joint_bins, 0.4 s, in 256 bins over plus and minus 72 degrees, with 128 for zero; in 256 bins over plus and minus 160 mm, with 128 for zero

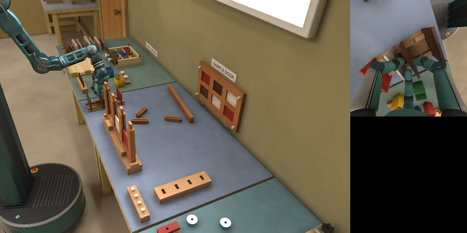R joints -26 14 86 -36 -87 -116, 457 116 86, -7 -3 -100, -75 66 4, 24, tips 0 -20 152, 18 10 153, -18 10 153. Torso joints 816. Base. Camera 646 -1368 939, 14 81 -57, 99 -14 4

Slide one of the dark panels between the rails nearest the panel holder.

128 128 127 128 129 129 38 128 130 128 126 127 128 130 127 128 128 128 128 128
